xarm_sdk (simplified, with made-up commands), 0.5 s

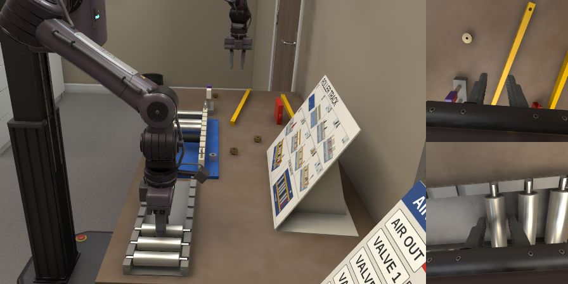R 388 -555 16, 0 0 -100, 0 -100 0, 37. L 584 397 145, 0 0 -100, 100 0 0, 32. Base. Camera 492 -1306 573, 0 91 -42, 100 1 3
right.set_servo_cartesian([388.2, -554.8, 15.7, -179.8, 0.0, -0.1])
right.set_gripper_position(285)
left.set_servo_cartesian([583.9, 396.6, 144.7, -179.9, 0.1, 90.0])
left.set_gripper_position(246)
base.move(0.0, 0.0, 0.0)

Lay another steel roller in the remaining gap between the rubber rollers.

right.set_servo_cartesian([387.9, -554.8, 27.5, -179.8, 0.1, -0.1])
right.set_gripper_position(0)
left.set_servo_cartesian([584.1, 396.3, 144.6, -179.8, 0.1, 90.0])
base.move(-0.1, 0.0, 0.0)
